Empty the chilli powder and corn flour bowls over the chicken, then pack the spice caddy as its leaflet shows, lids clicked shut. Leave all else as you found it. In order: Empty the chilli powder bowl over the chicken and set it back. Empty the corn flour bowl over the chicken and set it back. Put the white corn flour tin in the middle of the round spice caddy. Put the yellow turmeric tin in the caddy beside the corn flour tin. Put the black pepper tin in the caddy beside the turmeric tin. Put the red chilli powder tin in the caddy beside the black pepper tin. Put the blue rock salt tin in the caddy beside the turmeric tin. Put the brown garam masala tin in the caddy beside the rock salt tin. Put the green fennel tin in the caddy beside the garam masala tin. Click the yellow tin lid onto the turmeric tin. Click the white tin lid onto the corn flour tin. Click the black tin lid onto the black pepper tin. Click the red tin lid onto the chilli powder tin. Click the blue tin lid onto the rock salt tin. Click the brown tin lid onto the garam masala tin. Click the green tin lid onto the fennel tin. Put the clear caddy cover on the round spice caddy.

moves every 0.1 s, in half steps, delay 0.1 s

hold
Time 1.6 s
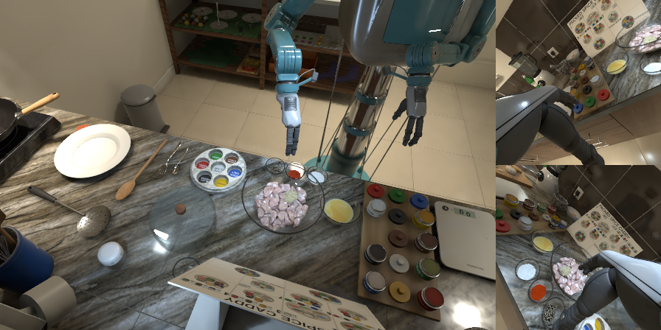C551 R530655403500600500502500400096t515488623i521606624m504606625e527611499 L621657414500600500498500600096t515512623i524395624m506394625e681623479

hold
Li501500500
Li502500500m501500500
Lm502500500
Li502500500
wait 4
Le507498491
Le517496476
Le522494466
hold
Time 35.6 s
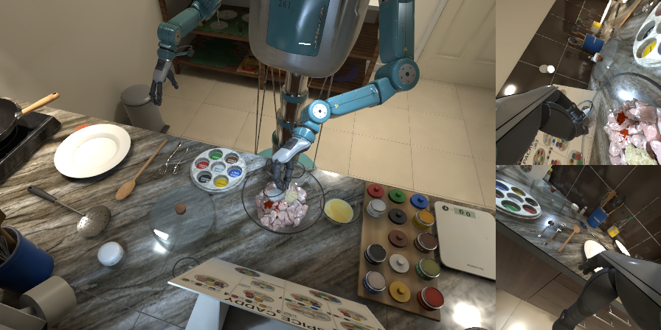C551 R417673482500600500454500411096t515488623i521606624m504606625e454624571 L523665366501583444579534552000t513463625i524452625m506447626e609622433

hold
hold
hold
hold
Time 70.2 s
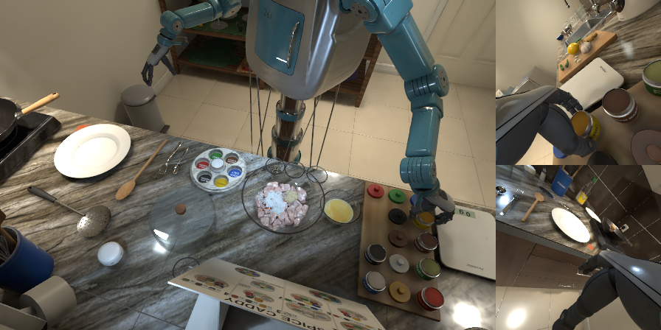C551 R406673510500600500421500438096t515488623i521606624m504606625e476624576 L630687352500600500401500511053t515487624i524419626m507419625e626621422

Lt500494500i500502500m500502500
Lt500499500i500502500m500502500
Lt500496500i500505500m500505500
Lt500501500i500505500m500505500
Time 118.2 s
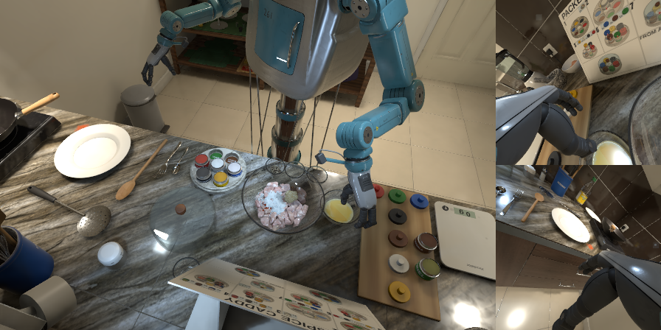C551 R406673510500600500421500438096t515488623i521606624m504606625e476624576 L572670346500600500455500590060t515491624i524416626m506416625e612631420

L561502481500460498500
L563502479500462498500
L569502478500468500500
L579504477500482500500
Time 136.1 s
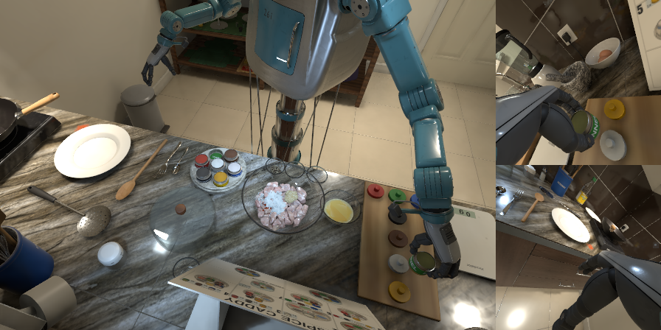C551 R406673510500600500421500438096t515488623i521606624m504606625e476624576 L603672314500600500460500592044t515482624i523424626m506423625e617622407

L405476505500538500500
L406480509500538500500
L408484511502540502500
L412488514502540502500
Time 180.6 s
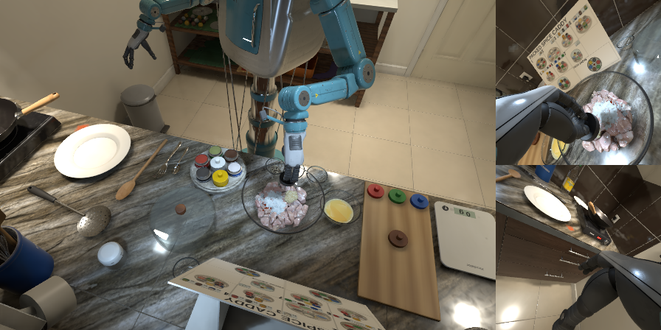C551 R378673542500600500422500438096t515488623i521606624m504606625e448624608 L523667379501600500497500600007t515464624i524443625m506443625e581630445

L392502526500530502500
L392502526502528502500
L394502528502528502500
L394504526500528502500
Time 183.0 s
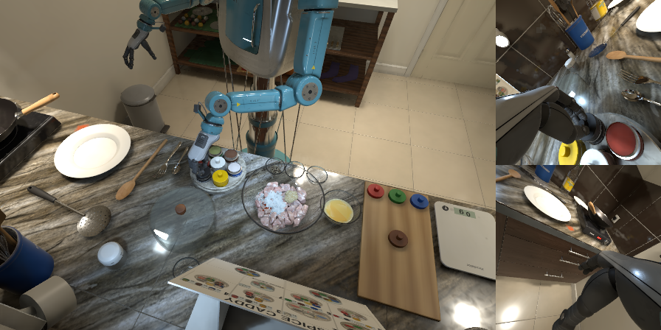C551 R378673542500600500422500438096t515488623i521606624m504606625e448624608 L460681394500600500549500587008t514465624i524443625m507442625e542636439

L500520500
L502526500t501486496i499505498
L502526500t501484495i499506498m499507497
Lt503482494m499508497
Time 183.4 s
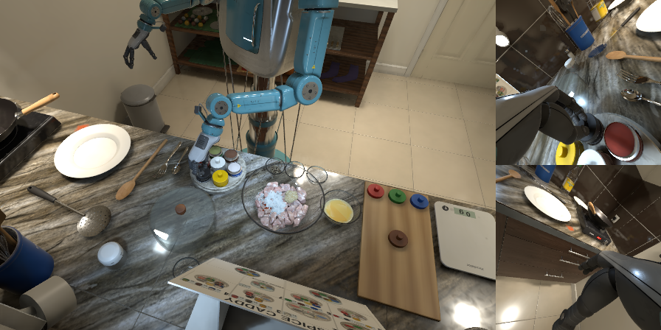C551 R378673542500600500422500438096t515488623i521606624m504606625e448624608 L460682394499600499549501587007t514465624i524444624m507443625e542636439

L502516500
L502506500
L502496500
L502490500
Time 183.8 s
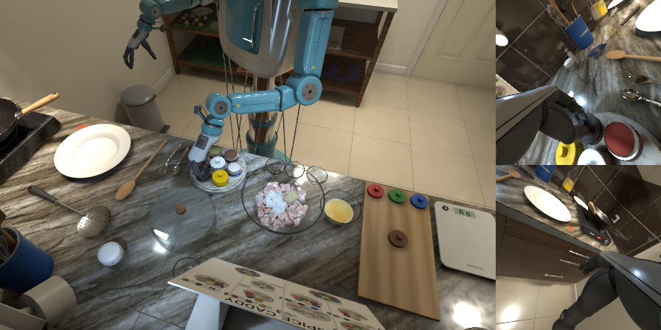C551 R378673542500600500422500438096t515488623i521606624m504606625e448624608 L460682394500600500549500587007t515465624i524443625m506443625e542636439

L500488500500500500500
hold
hold
Lt501484495
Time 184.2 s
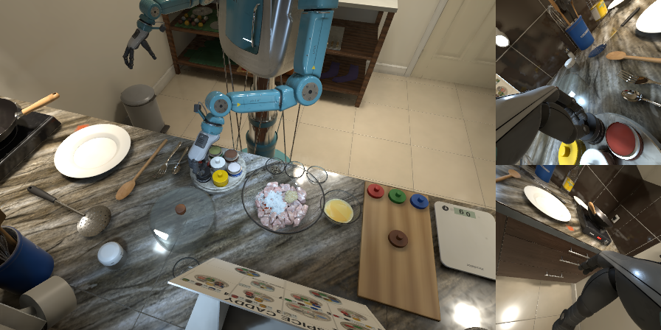C551 R378673542500600500422500438096t515488623i521606624m504606625e448624608 L461680394500600500549500587007t515464624i524443625m506442625e542636439

hold
hold
L500506500
L500510500t500488496i499505498m500507497
L500508500t500496499i499502499m500502499
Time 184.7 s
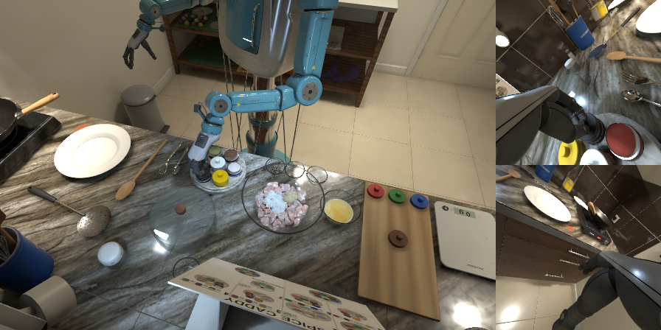C551 R378673542500600500422500438096t515488623i521606624m504606625e448624608 L461681394500600500549500587007t515464624i524443625m506442625e542636439

Lt500501500i500499500m500499500
Lt500501500
Lt500501500i500498500m500498500
Lt500502500i500497500m500497500
Lt500505500i500494500m500494500
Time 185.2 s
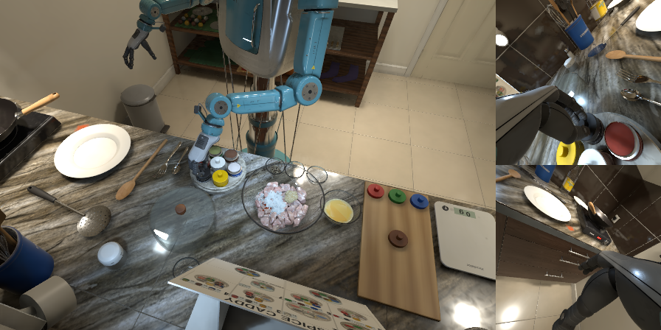C551 R378673542500600500422500438096t515488623i521606624m504606625e448624608 L460682394500600500549500587011t515467625i524441625m506440626e542636439

Lt500506499
Lt500504500
Lt500501500
hold
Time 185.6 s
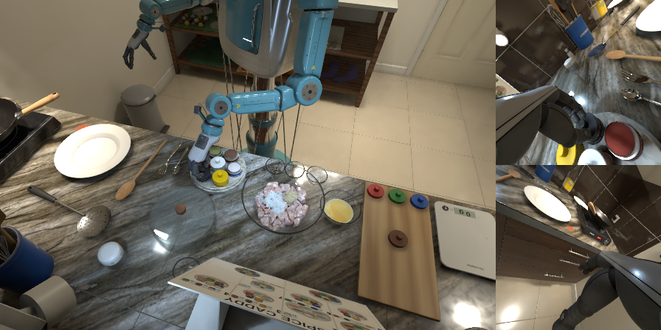C551 R378673542500600500422500438096t515488623i521606624m504606625e448624608 L461682394500600500549500587022t515472625i524435625m506435626e542636439

L500498500
hold
hold
hold
L500482500
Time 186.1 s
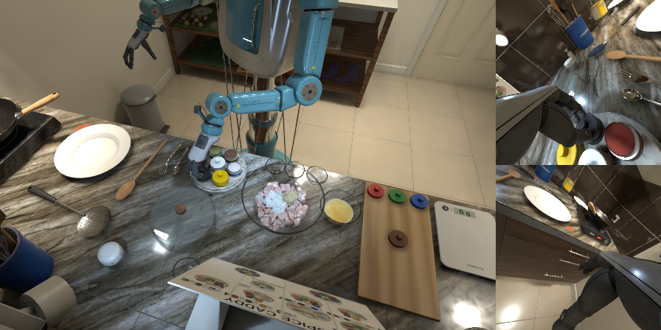C551 R378673542500600500422500438096t515488623i521606624m504606625e448624608 L461681394500600500549500587021t515471625i524435625m506435626e542636439

L506466499500498500500
L532460486500490500500
L566464471500480500500
L591472460500474500500e559496491
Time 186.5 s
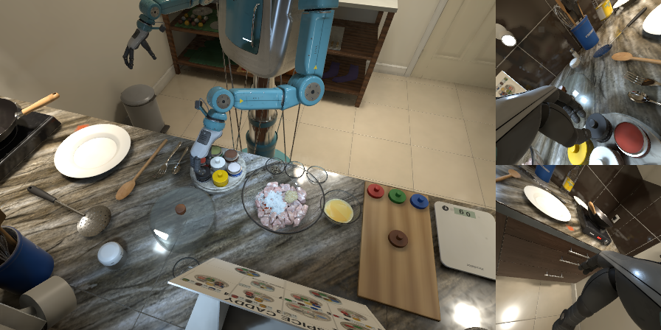C551 R378673542500600500422500438096t515488623i521606624m504606625e448624608 L467674391500600500542500591021t515471625i524435625m506435626e546636438

L602482458500470500500e565494494
L605490460500468498500
L609494464500466498500
L610496469500464500500
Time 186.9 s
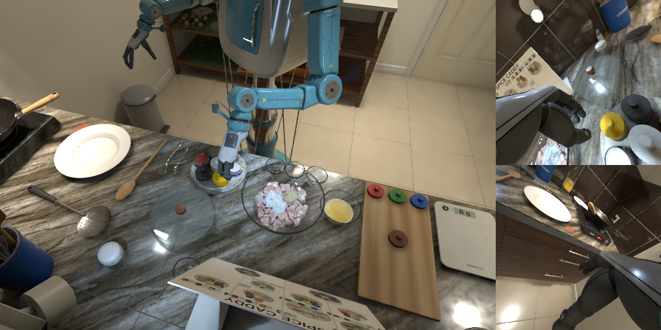C551 R378673542500600500422500438096t515488623i521606624m504606625e448624608 L490671383500600500520500598021t515471625i524435625m506435626e560635438

L610496471500464500500
L612498475500462498500
L613498477500462498500
L613500481500462498500e552490522
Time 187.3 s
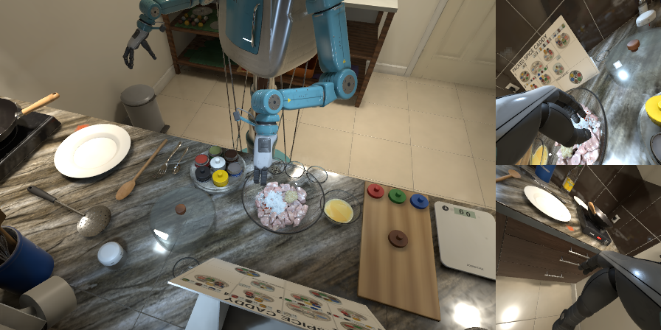C551 R378673542500600500422500438096t515488623i521606624m504606625e448624608 L513670377499600500493500600021t515471625i524435625m506435626e572634443

L613500483500462498500e548488524
L612500487500460498500e543490527
L614502491500460498500
L613502495500462498500
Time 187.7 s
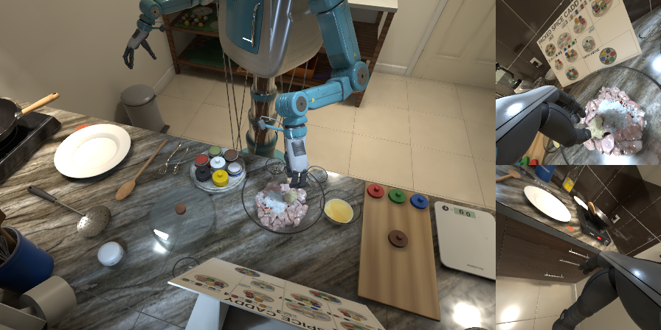C551 R378673542500600500422500438096t515488623i521606624m504606625e448624608 L537670374500600501465499594021t515471625i524435625m506435626e582631448

L615502497498462500500
L615502499498462500500
L614504503500462498500
L614506505500464498500e525490527
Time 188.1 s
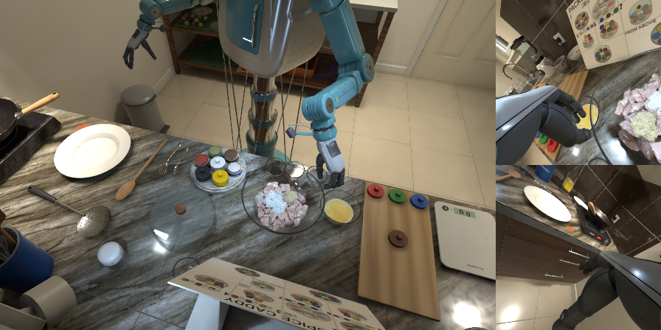C551 R378673542500600500422500438096t515488623i521606624m504606625e448624608 L562671374499600500441500581021t515471625i524435625m506435626e587630456

L614508509500464498500e525490527
L613510511500466498500e521490527
L613512513500466498500e517492524
L611518517500468498500e515492524
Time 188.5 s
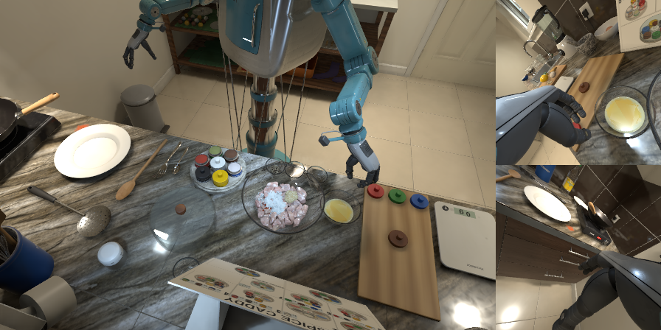C551 R378673542500600500422500438096t515488623i521606624m504606625e448624608 L586673377500600500422500563021t515471625i524435625m506435626e592628462

L603524518500472500500e512494521
L575530513500478500500e504498515
L545534509500486498500
L520524504498492498500
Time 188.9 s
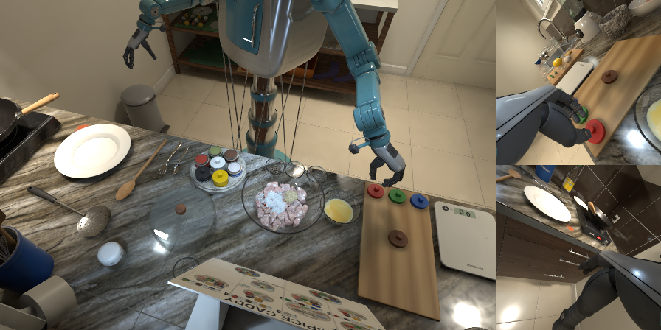C551 R378673542500600500422500438096t515488623i521606624m504606625e448624608 L602679380500600501413499549021t515471625i524435625m506435626e593627465

L506508501
hold
hold
hold
L498520500
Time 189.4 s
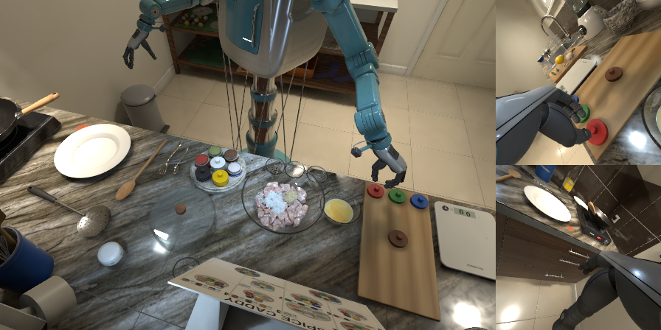C551 R378673542500600500422500438096t515488623i521606624m504606625e448624608 L603680380500600500412500548021t515471625i524435625m506435626e593628465

L498538500
L500546500
L500540500
L500524500
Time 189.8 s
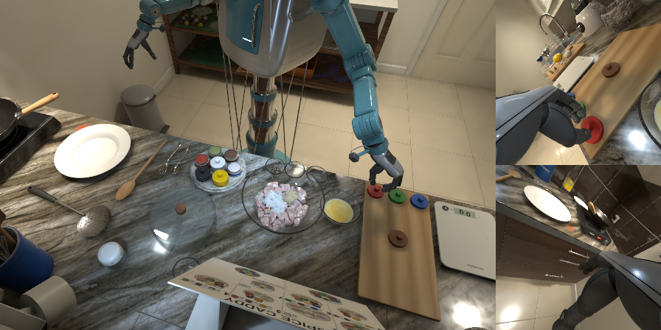C551 R378673542500600500422500438096t515488623i521606624m504606625e448624608 L603687380500600500412500548021t515471625i524435625m506435626e590629465

hold
hold
Lt500496500i500502501m500503500
L500502500t500494500i500504501m500506500
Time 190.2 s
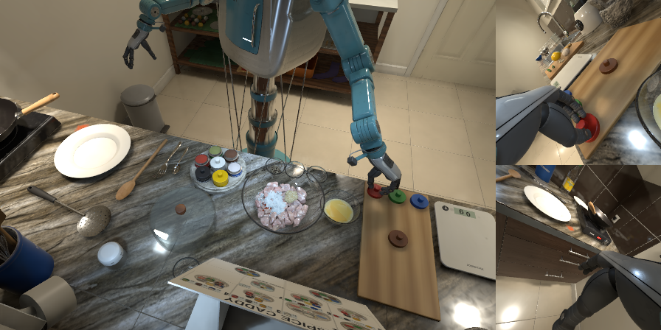C551 R378673542500600500422500438096t515488623i521606624m504606625e448624608 L603689380500600500412500548021t515471625i524435625m506435626e590630465

Lt500494500i499505500
Lt500494500i499507500m500506500
Lt500493499i500507499m500506499
Lt500493499m500501499
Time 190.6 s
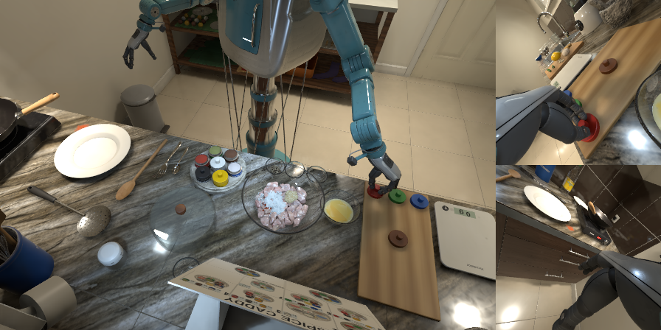C551 R378673542500600500422500438096t515488623i521606624m504606625e448624608 L603689380500600500412500548010t515467625i524442626m506441626e590630465

Lt501495499i500502499m500502499
Lt501489497i499504499m500505498
Lt502484494i498506497m500508496
Lt502482493i498508497m499509496
Lt502482494i498508497m499509496
hold
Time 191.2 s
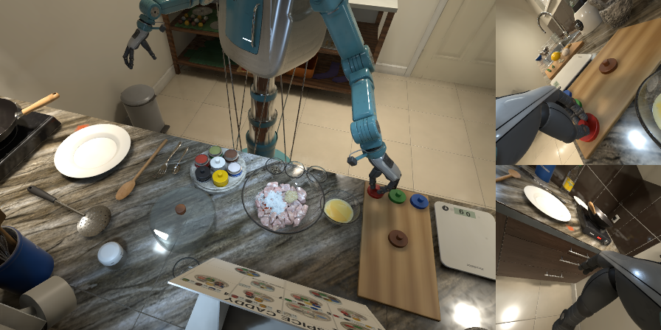C551 R378673542500600500422500438096t515488623i521606624m504606625e448624608 L603689380500600500412500548007t515464624i524444625m506442625e590630465

Lt501485496i498507498m500508497
Lt501488496i499506498m500507497
hold
Lt501486495m500508496
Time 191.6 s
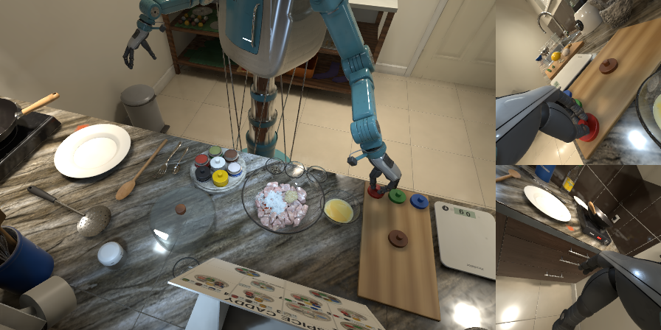C551 R378673542500600500422500438096t515488623i521606624m504606625e448624608 L603689380500600500412500548007t515464625i524443626m506442626e590630465

L500496500t502484494i498507497m500509496
L500484500
L492462499500504500500
L478438497500512500500e522484503
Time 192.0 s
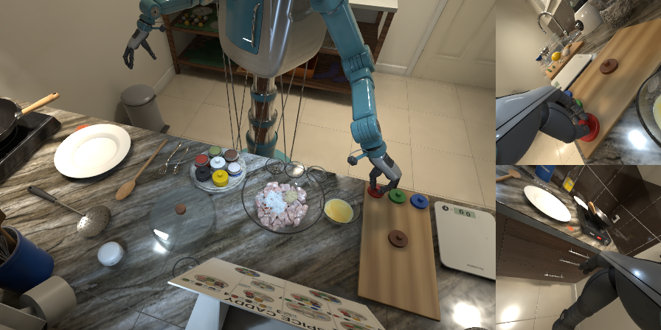C551 R378673542500600500422500438096t515488623i521606624m504606625e448624608 L603687380500600500413500549007t515464625i524444625m507442626e591629465

L452430494500520500500e522484501
L424436493500526500500t501485495i498507498
L404448493502528500500t501484495
L394462494502530500500t501483494i498508497
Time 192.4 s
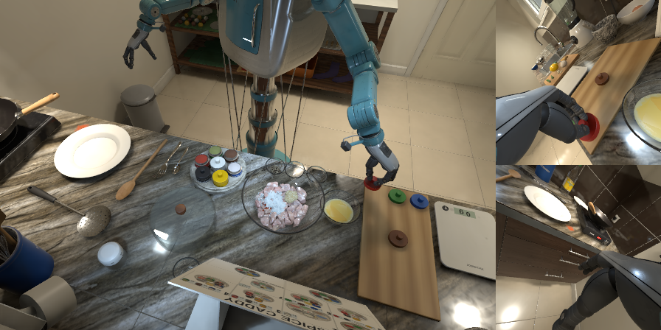C551 R378673542500600500422500438096t515488623i521606624m504606625e448624608 L591673379500600499421501561007t515464624i524443625m507442626e593627464

L390474495500530500500
L387482499500532500500m499510496e485506472
L387488501502532500500t501488496i499505498m499507497e485506470
L387492505502534502500t501487496i499506498m499508497e479508469
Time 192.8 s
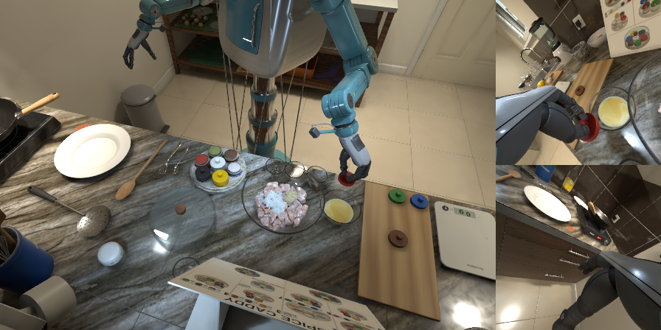C551 R378673542500600500422500438096t515488623i521606624m504606625e448624608 L568668378501600500437501578007t515464625i524444625m507442626e590629459

L386494507500534502500t501486495e475510471
L386496511500534502500t501485495e471510470
L386498513500534502500t501484495i498507498m500509496
L385500515500536502500t502483494i498508497
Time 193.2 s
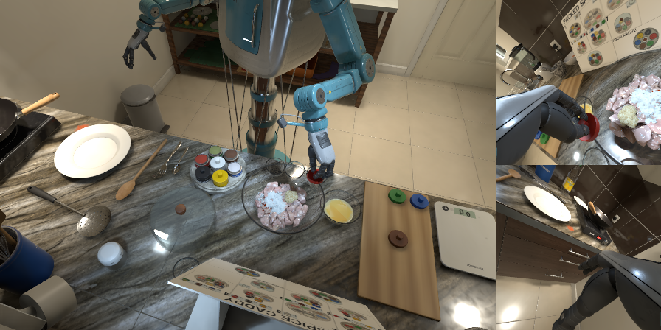C551 R378673542500600500422500438096t515488623i521606624m504606625e448624608 L543667380501600500458500591007t515464625i524444625m506442626e584631452

L387502519500536500500
L389502523502534500500
L390500525502534502500
L390500527502536502500e455508475
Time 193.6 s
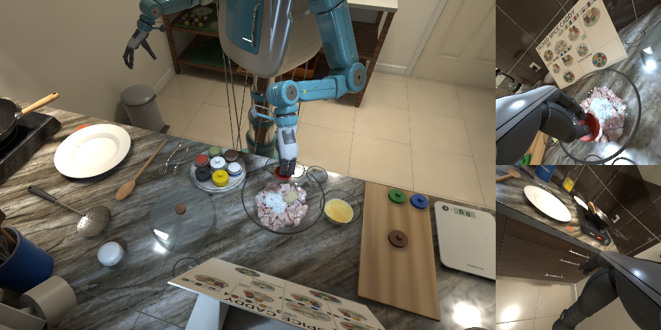C551 R378673542500600500422500438096t515488623i521606624m504606625e448624608 L520667384501600500482500598007t515465625i524444625m507442626e574634447

L390502531500536502500e450508476
L391502536500534502500e446510482
L393502540500532502500e441510487
L393504540500532500500
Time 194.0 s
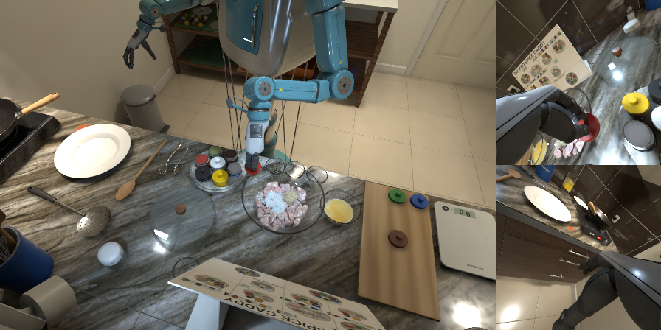C551 R378673542500600500422500438096t515488623i521606624m504606625e448624608 L496668391500600500507500600007t515465625i524444625m507442626e563636443

L394506542502532500500
L396506546502530502500
L398510548500528502500
L399514551500528502500
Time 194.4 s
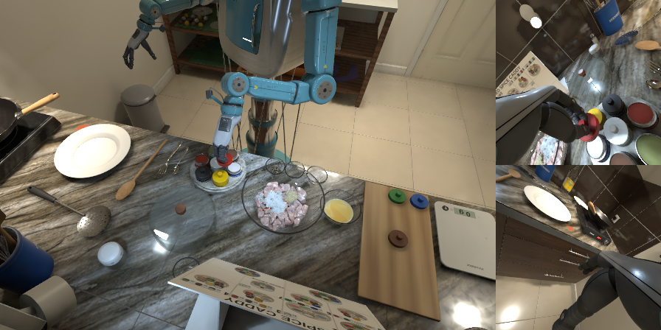C551 R378673542500600500422500438096t515488623i521606624m504606625e448624608 L474669400500600500529500596007t515465625i524444625m507442626e548638442

L416520545500524502500
L442526533500518502500
L467522520500510500500
L487512509m499510495
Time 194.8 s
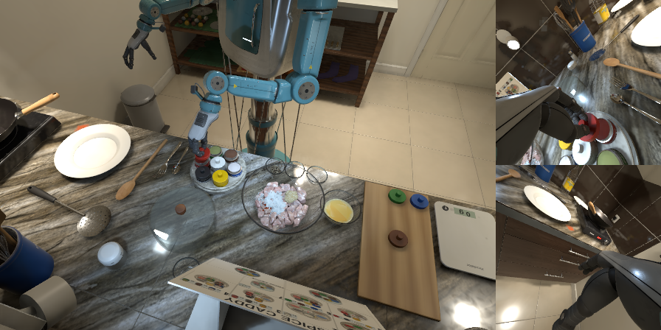C551 R378673542500600500422500438096t515488623i521606624m504606625e448624608 L458674408500600500544500590007t515465625i524444625m507442626e540638444

Lt501487496i499505498m499508496
L500500498502500502500
hold
hold
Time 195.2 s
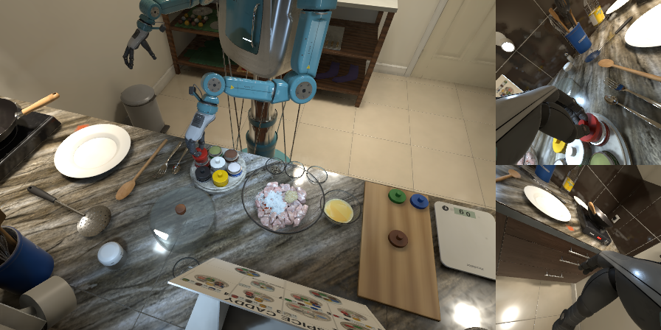C551 R378673542500600500422500438096t515488623i521606624m504606625e448624608 L457674409500600500545500590007t515465625i525444625m507442626e540638444

hold
L502514500
L502530500
L502534500t501486495e506500499
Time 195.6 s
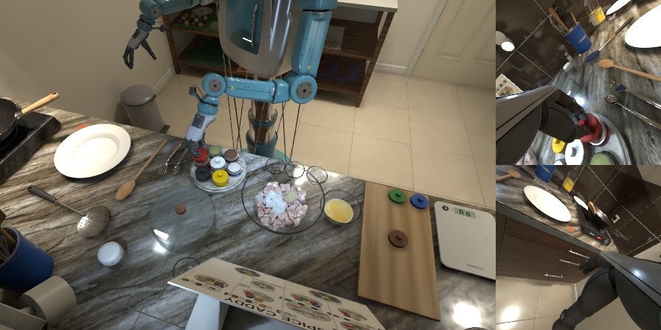C551 R378673542500600500422500438096t515488623i521606624m504606625e448624608 L457676409500600500545500589007t515465625i525444625m507442626e540638445

L500528500
L500522498t501485495i498506498
L500520500m499509496
L500520500
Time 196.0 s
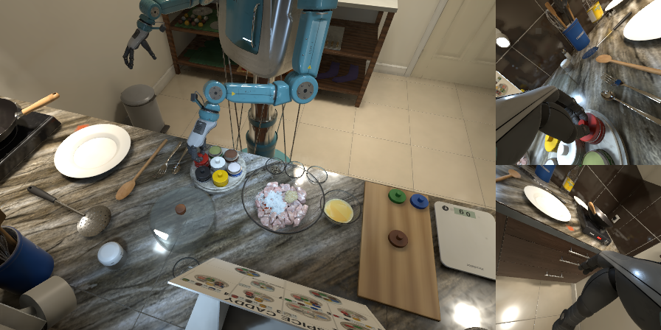C551 R378673542500600500422500438096t515488623i521606624m504606625e448624608 L457681408500600500545500590007t515465625i524444625m507442625e541638445

L502526500t502483494
L502528500500500498500t502482494i498507498
L504524500
L502516500
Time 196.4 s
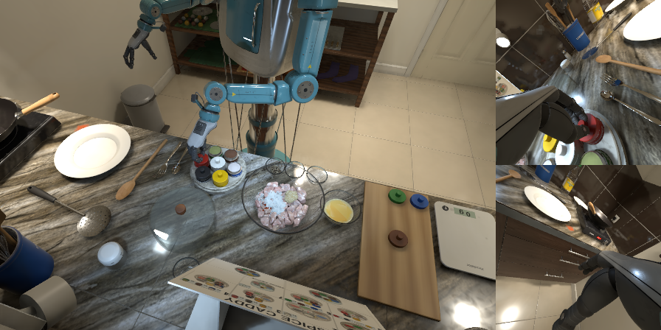C551 R378673542500600500422500438096t515488623i521606624m504606625e448624608 L457682408499600500545501589006t515465624i524445625m506443625e541638445

L502506500
L502496500
L502490500
L502488500t502485495m500508496
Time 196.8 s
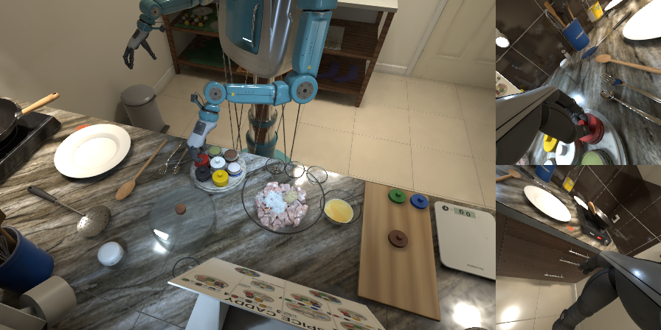C551 R378673542500600500422500438096t515488623i521606624m504606625e448624608 L457681408500600500545500589006t515465624i524444626m506442626e541638445

Lt501488496i499506498m500507497
hold
hold
L500506500t501487496
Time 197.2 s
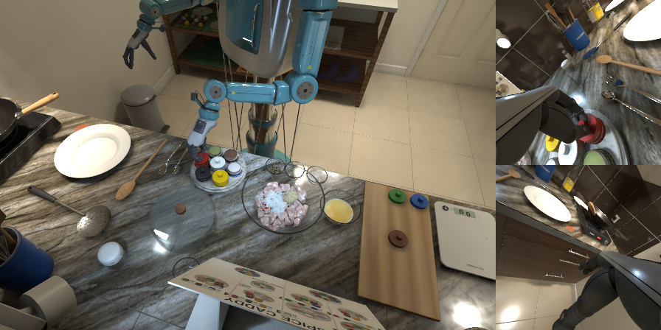C551 R378673542500600500422500438096t515488623i521606624m504606625e448624608 L458680409500600500545500589007t515465625i524444626m506442626e541638445

L500510500t501490497i499504498m500505498
L500508500t500497499i500501499m500502499
Lt500501500i500499500m500499500
Lt500501500i500499500m500499500
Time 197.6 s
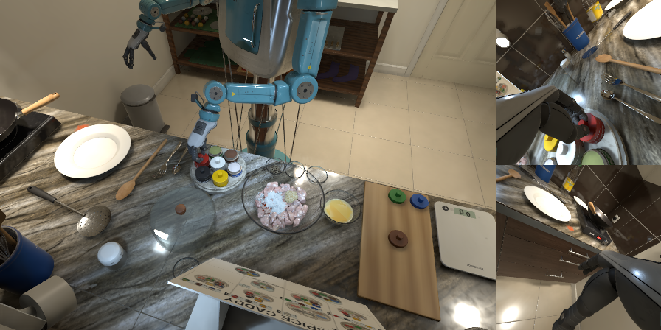C551 R378673542500600500422500438096t515488623i521606624m504606625e448624608 L458682408500600500545500589008t515466625i525444625m507442626e541638445

Lt500502500i500498500m500498500
Lt500502500i500497500m500497500
Lt500505500i500492500m500494500
Lt500505500i499493500
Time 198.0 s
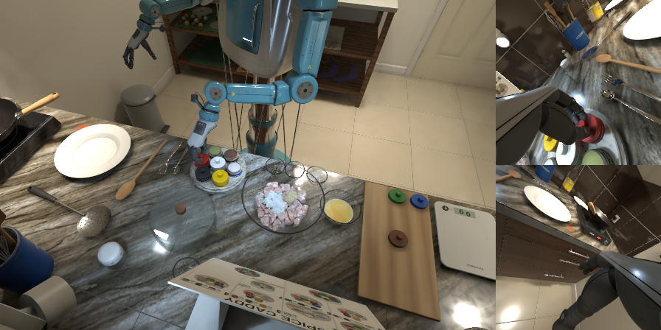C551 R378673542500600500422500438096t515488623i521606624m504606625e448624608 L458682408500600500545500589015t515469625i525440625m507438626e541638445

Lt500503500
hold
hold
L500498500t500499500
hold
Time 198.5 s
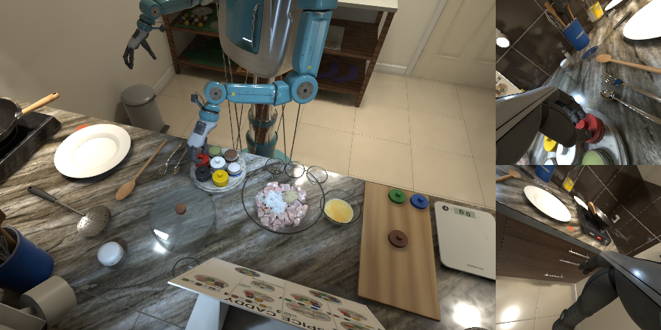C551 R378673542500600500422500438096t515488623i521606624m504606625e448624608 L458681408500600500545500589022t515472625i524435625m507435626e541638445

Li500501500
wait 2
L500482500
L506466497500498500500t500501500i500499500
L534460482500490500500
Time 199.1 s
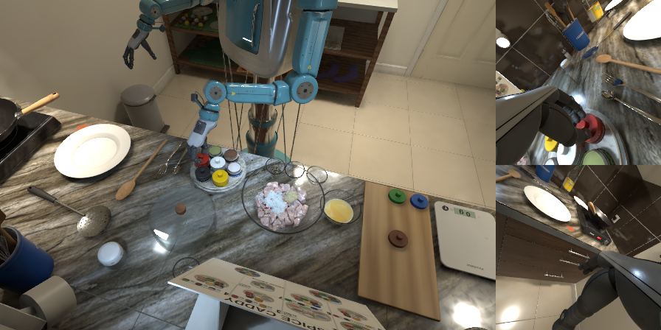C551 R378673542500600500422500438096t515488623i521606624m504606625e448624608 L458679408500600500545500590021t515471625i524436625m507435626e541638444

L566466468500482500500
L590476456500476500500
L600486453500472500500e566496490
L604490452500470498500
